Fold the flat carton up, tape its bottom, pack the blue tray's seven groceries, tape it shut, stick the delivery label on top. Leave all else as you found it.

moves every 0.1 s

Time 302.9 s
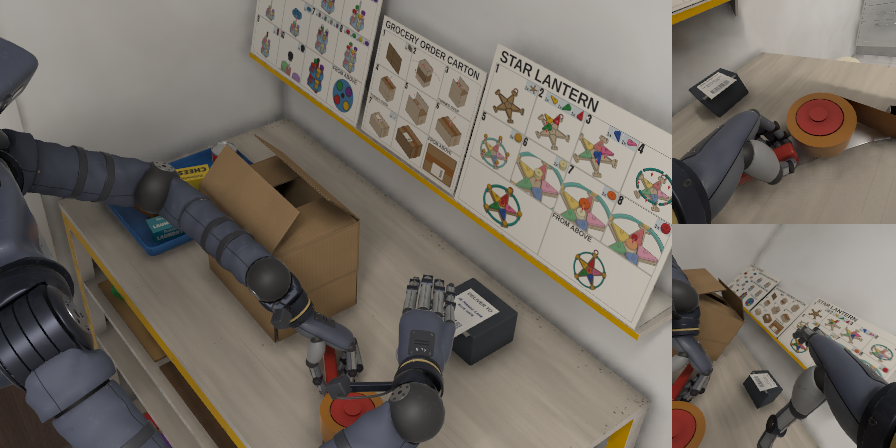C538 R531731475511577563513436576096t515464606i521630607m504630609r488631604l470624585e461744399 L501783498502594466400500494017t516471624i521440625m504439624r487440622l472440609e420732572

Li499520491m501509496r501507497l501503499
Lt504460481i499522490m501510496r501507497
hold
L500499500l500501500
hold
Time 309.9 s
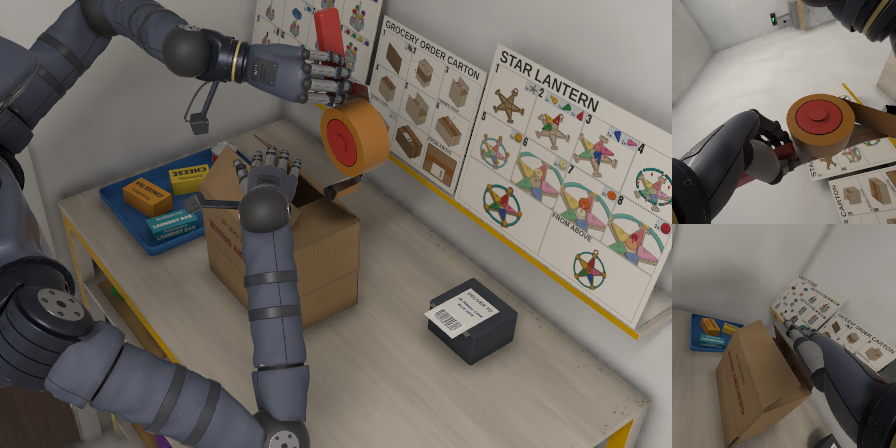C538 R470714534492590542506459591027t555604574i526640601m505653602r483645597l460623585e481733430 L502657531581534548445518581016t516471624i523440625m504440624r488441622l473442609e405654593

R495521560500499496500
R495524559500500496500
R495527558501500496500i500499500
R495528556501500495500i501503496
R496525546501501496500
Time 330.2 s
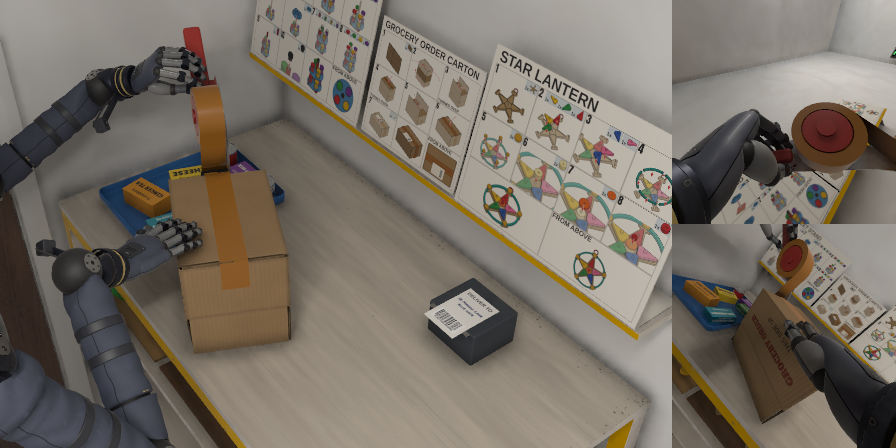C538 R424750532519593531550464578030t555604574i527645594m502654601r482645597l460623585e435759438 L436706620597522495482589541017t506476624i522446623m504442625r487439621l472436610e330745588

Ri500499502r501499502 L502510494t519461485m500501500l497508498
Ri500499501m504495506 L501509495496500500500i499502499r501508496l496507499
Rr500498502 L501507496t519461485
Rm505495506r500496504 Lt520461485m500500499
Ri500499501 Lt521462485l495507499
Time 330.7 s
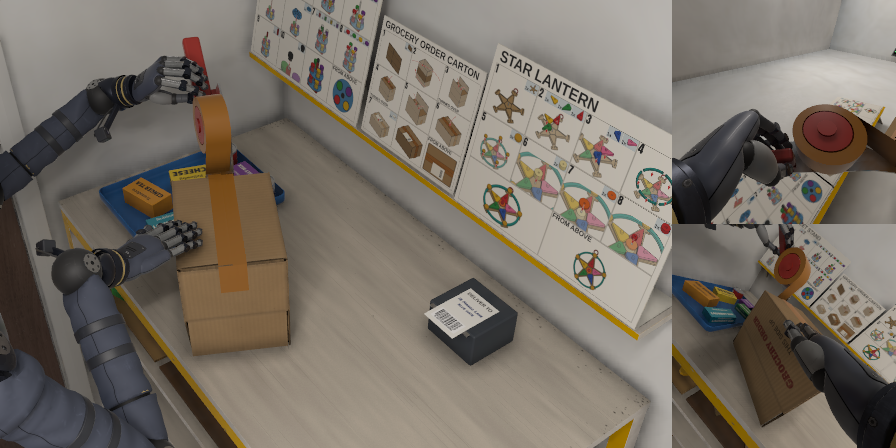C538 R424750532519593531551463578030t555604574i526643596m502654601r483645597l460623585e435759438 L436710619597523496481589540017t507476624i521446624m504441625r487439621l472436611e330747586

Ri501499502m505495506r500499501
Rm505495505 Lt521459483i500504499l494506499
L501499496498501499500t521456481i500505499m500502500
Ri500499501 L502498493501501500500t522456480i500506498l493506499
Ri500500499m505495505 L503496490505501501500i499505498
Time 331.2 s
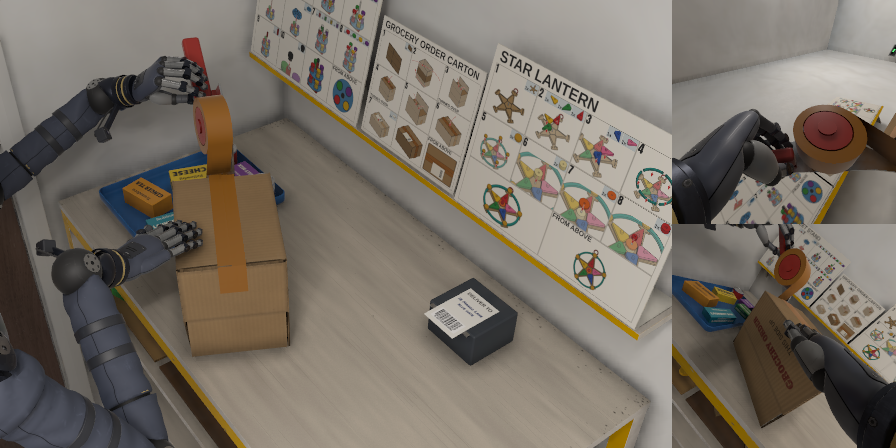C538 R424750532519593531551463578030t555604574i527643597m504654602r482645597l460623585e435759438 L436710619597523496481588543017t509475624i521445624m504441625r487439621l473436611e330747586

L503494486509502502500t521458481i499504498m500501499
Ri500500501 L503493484512502502500t521460483i499504499m499501500l492505499
L503495485510502502500t520461484
Ri500500501 L503499487507502501500i500507497
Ri500499501 L503505492t518463484m500501499
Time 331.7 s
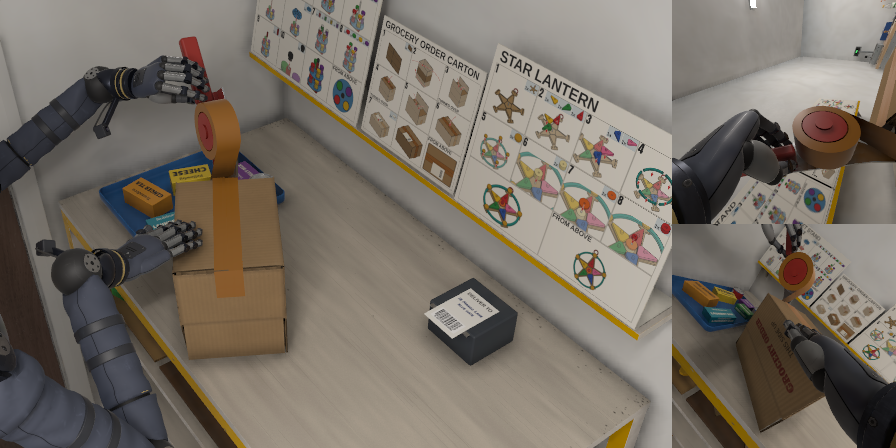C538 R424750532519593531551463578030t555604574i527644597m505653602r482645597l460623585e435759438 L437708613596528500478576562017t514473624i521441626m503440626r487440620l469438611e329743589

Ri500498502 L502507496498501500500t516466486r501507497l496504499
L501507497t516467487l498504499
Ri500499500 L500505498t516465485i499510497
Ri500501499 L499500503501501500500t516462483i498511496m501503499l499504499
Ri500500499m503495506 L498495510505502500500l499505499e503489510
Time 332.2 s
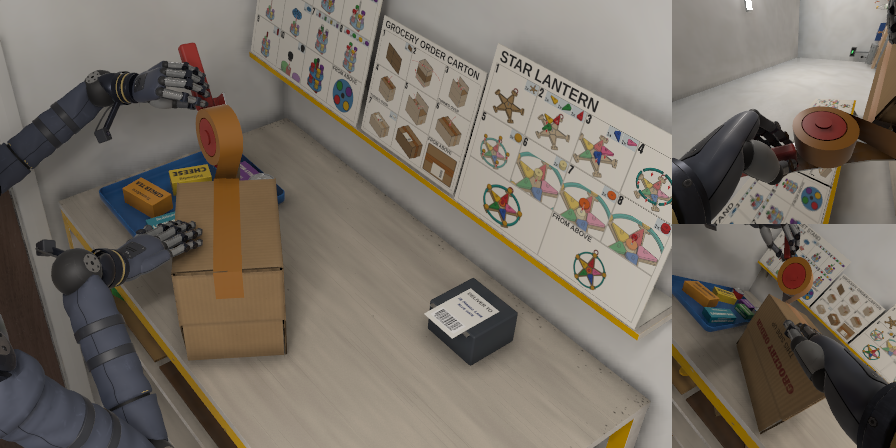C538 R424750532519593531551463578030t555604574i527644596m505653602r482645597l460623585e435759438 L437711613596528501478574563017t517472624i522440626m503440625r487440620l470439610e329744589

Rm502495506 L496489517509504501500i498513495
L492483522511504501500t510464483i499517493m500505498r501507497l500503499
Ri500500501r501498502 L484474519510503501500t505467484i499522491m500506497l503501499
Rm502495505 L477466513506502501500t500470486i499525490
Rm501495505 L473461509503501500500t497470486r501504498
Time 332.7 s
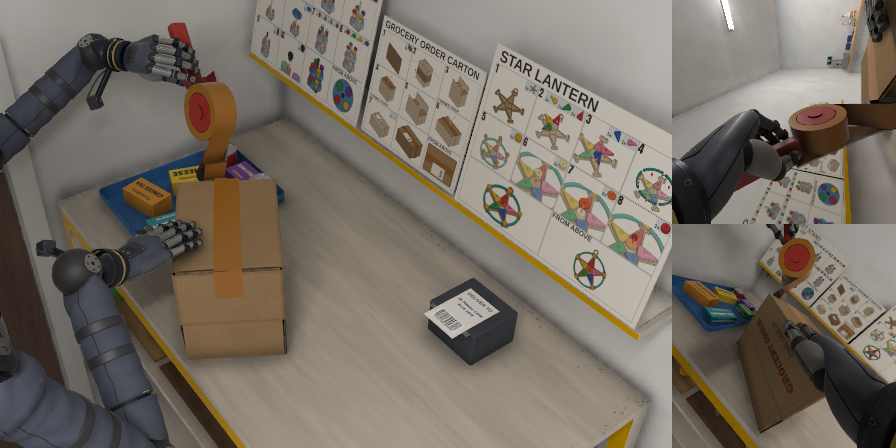C538 R424750532519593531550463578030t555604574i527644596m506654602r483645597l460623585e435759438 L431700622595531500480561577014t528466623i523435627m503440625r488444619l472442609e330732597

L473461506502500500500t497469486i497525490r501505498l501502500e485479509
Ri500499501m501494506r500498502 L478467504501500500500e486481508
L484475503501500500500t496468486i496523492
Ri500499501m501494506 L492487502
Ri500499500 Lt495469486i497523491l503499500
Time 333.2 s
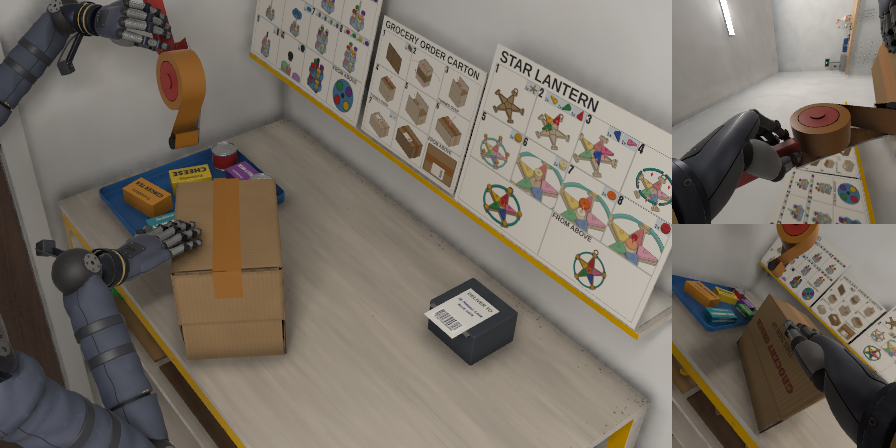C538 R424750532519593531550464578030t555604574i527644597m505653602r482645597l460623585e435759438 L421685625595532501480557579015t525468624i524436627m503440625r488443619l472444609e324724601

Ri500500499m500494506r500498502 L500500500t494469487i496521492
R500504500m500494507r500498503 Lt494470487i496520492l503501499
R499502500i500499501 L501497499t494471488i497519493l501501499
R498490499i500500501 L503485497499500500500
R497476498497498502500r501498502 L507473492499501502500t494470487m501504498l501500500
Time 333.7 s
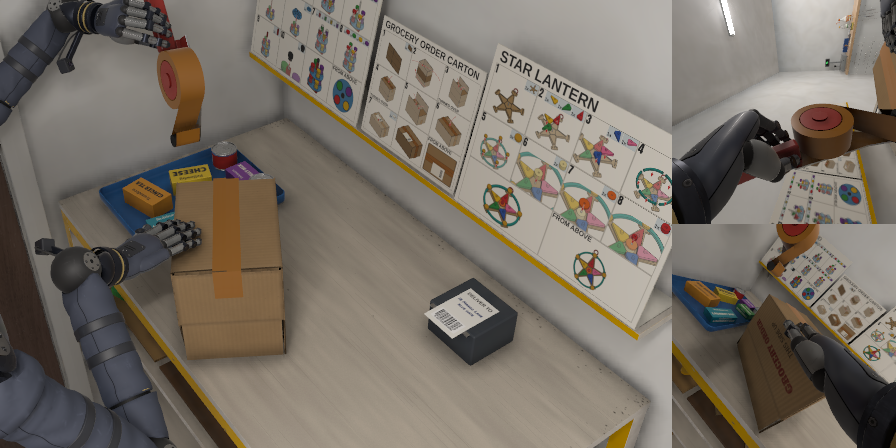C538 R424749532519593531550464579029t555604574i527643596m505653603r482644598l460623585e435759440 L421684624595532501480558579016t522470624i523438626m503440625r488442619l474442609e325723601

R504467495491491501500m500497503r500500499e522477524 L518467478497503508500
R516466490485484499500m499504496r500502498e541459517 L530467462495504513500t493470487i497517493r501506497l501500500
R536470486480477498500m499505494e548453502 L537469453495504516500
R551474484478474499500r500501499 L540472451495505516500t494468486i498516494
R557476482479472502500m500502497e537455484 L538473450496505516500t496465485i499517494m501505498
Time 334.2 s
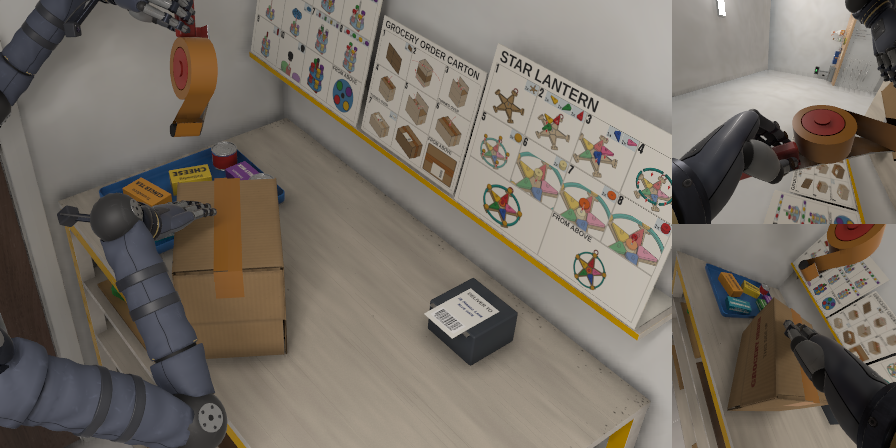C538 R437733526514599508521489597029t555604574i527644597m504652603r482645598l460623585e454740445 L436668605584553492472557577017t518471624i521440626m504440625r488441619l474440609e339708606

R557477480482472505500e534452477 L535474449496504516500t497463483i499517493m501506498
R557479476486474508500e526460477 L530476446498503515500
R557482472490476512500e520465476 L527479442500503514500t497464484r501507497l500502499
R557487468496479515500e514473475 L524484439503503512500
R557489465502484516500e510477472 L523488438505502510500
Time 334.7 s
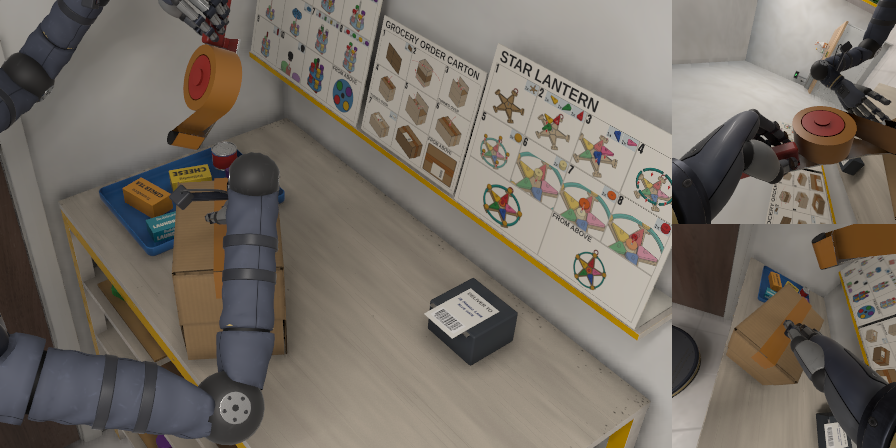C538 R467722512498599488474511596029t555604574i527644597m504653602r483644598l460623585e467719433 L452658575565575487462547579016t517471624i521439626m504440625r488441619l474440609e363691603

R555493461509491516500e505488469 L522493438506502509500
R553497458514497516500 L521496438507501507500t497465485r500506498l500501500
R549502453520504512500 L521500437508501506500
R545506450525512508500 L521503437509501506500
R537511448527519502500 L520512439510500505500
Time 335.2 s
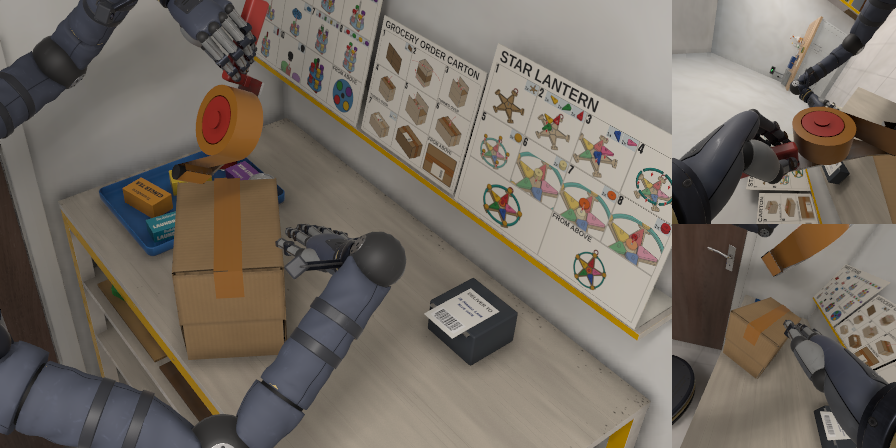C538 R494721489475595520474474593029t555604574i527644597m504653602r483645598l460623585e465721413 L464658542553585499458528586016t517471624i521439626m504440625r487441619l474439609e382678592

R529515449526523498500e466537443 L517520441510500503500e526486477
R521518452523525494500e457538446 L512531449509500501500
R514519457520526491500e451536452 L508540458509500500500
R509516466515522491500 L506549464509500498500t496466485
R507513475511517494500 L506553467508501497500
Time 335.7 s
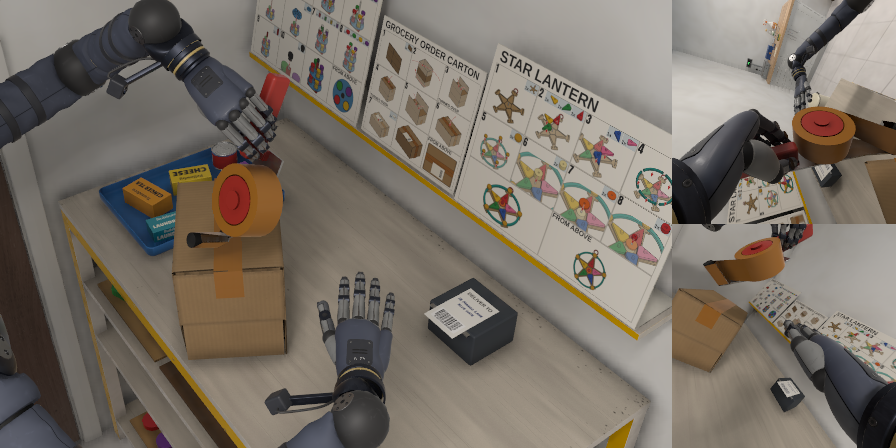C538 R507729466504578562508438578029t555604574i527644597m504653602r483645598l460623585e442740386 L471677516552584516457510590016t517471624i521439626m504440625r487441619l473440609e393678583

R504508486507510497500 L506556468507501497500
R501504495 L505556468507501497500
L504556469508501496500l499502500
R499500501 L504556470508501495500
L504557470507501495500
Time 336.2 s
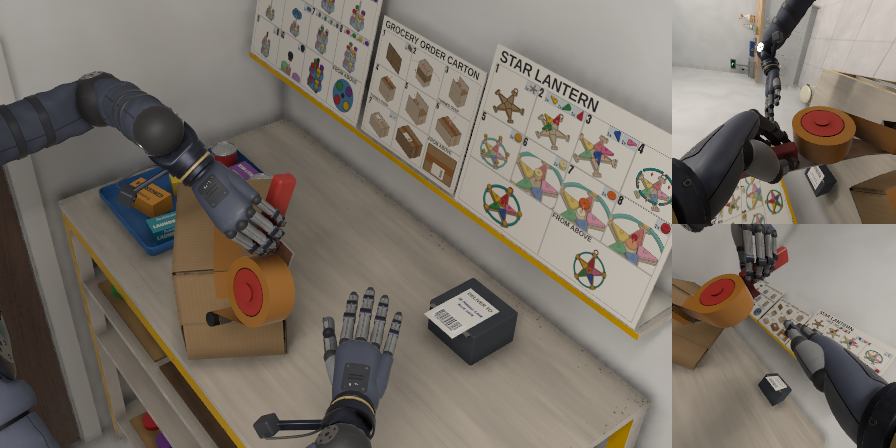C538 R508731462512574566513433573029t555604574i527644597m504653602r483645598l460623585e437743384 L474708500558577527458499591016t517471624i521439626m504440625r487441619l473440609e401690576

L505556472506501496500t496466485l500503499
L506550480505500498500e510522483
L506543490502498500500e506518488
L506536498500497502500e502519493
L506531503498496504500e500517496
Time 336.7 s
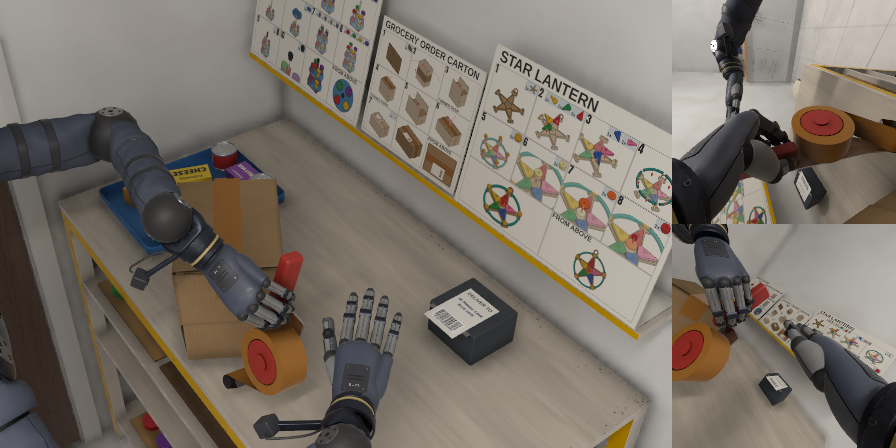C538 R508732462511574566513433573029t555604574i527644597m504653602r483645598l460623585e437744384 L478734491558574533457493590016t517471624i521439626m504440625r487441619l472441609e405702568

L512525511495492507500e500513496
L517521518493488510500
L521515525490485512500t495466484
L522513530488482514500
L522513531487481513500
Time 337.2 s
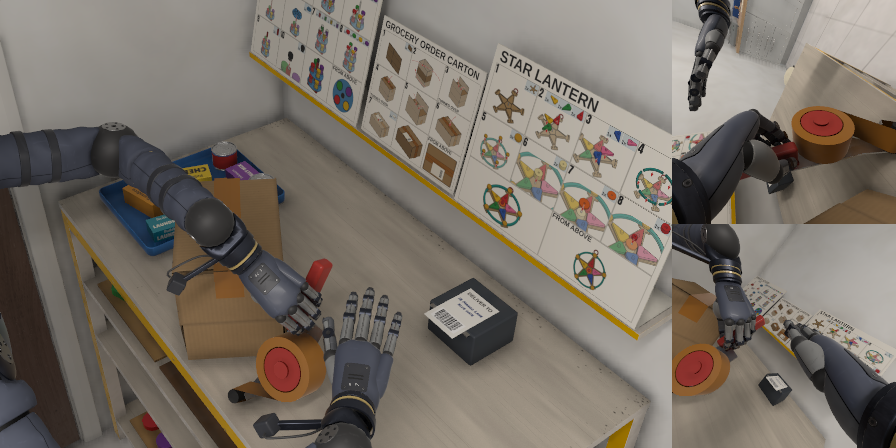C538 R508732462512574566513433573029t555604574i527644597m504653602r483645598l460623585e437743384 L487746502534588533438495578016t516471624i521439626m504440625r487441619l472441609e405708566

L520515528487481512500
L520517522486480511500
L522519515485480510500t495465484i500518493m500507497
L522522503484480509500
L522525494484480507500t497463483l501504499e510506476
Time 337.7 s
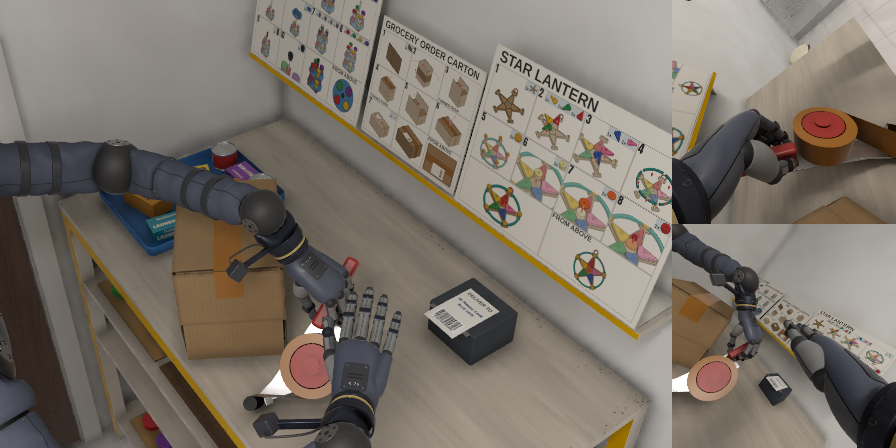C538 R508731463512574566512433573029t555604574i527644597m504653602r483645598l460623585e437743384 L497757511504599514414496551017t515471624i522440626m504440625r487440620l472438609e408713559

L518527487483480505500e510502479
L514528486483480504500e506504483
L508530486483481502500e503506490
L503530488484481501500e498511497
L496527492487483500500t497464484i498516494r501509496l503506498
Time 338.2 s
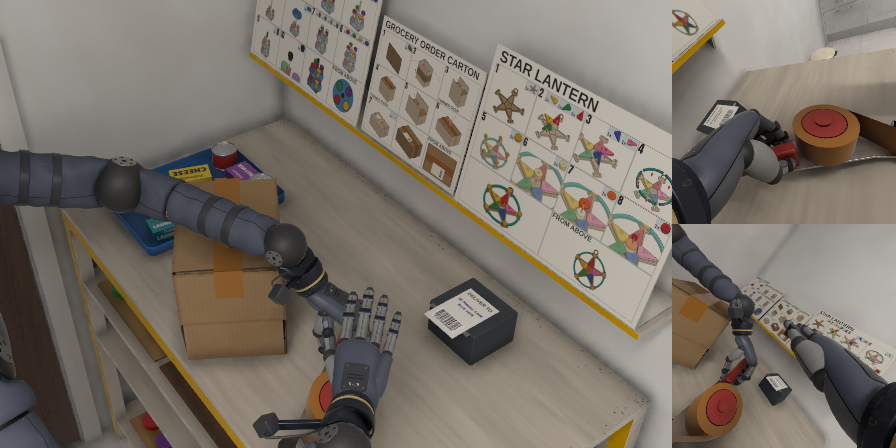C538 R508731462512574566512433573029t555604574i527644597m504653602r483645598l460623585e437743384 L503773502495598481402498518016t514471624i522440625m504439625r487439621l471437610e410716551

L490524496489485499500
L492516500494490499500
L495513503499496500500t498463483i499517493l502504499
hold
L501512505
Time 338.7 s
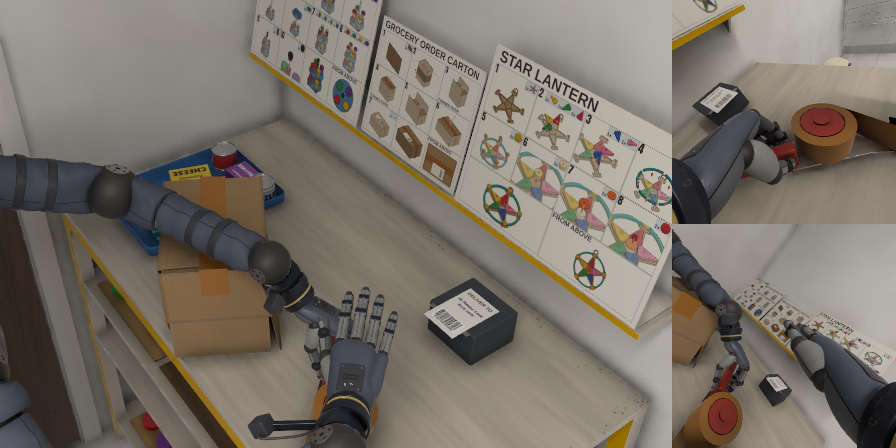C538 R507731462512574566512433573029t555604574i527644597m504653602r483645598l460623585e437743384 L501776500500595470400501505016t514471624i521439626m503439625r487439620l472438609e407721554

hold
hold
R505502503
R506502504
R507503505
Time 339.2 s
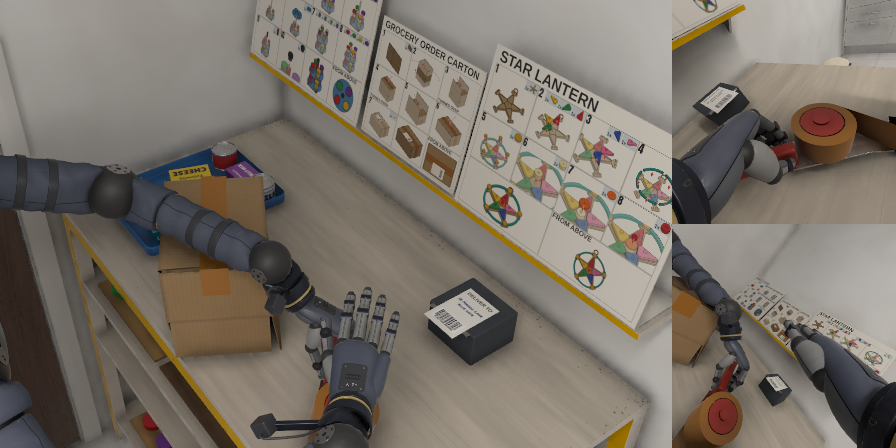C538 R508731462512574566512433573029t555604574i527644597m504653602r483645598l460623585e437743384 L501776500500595470400501504016t514471624i521439626m503439625r487439620l472438609e407721554

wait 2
R504502503
hold
L499512505t499463483i500519493m501508496l503503499
L497516505498497502500
L494521504495494502500t499468487i499516494m501507497r501507497l502503499
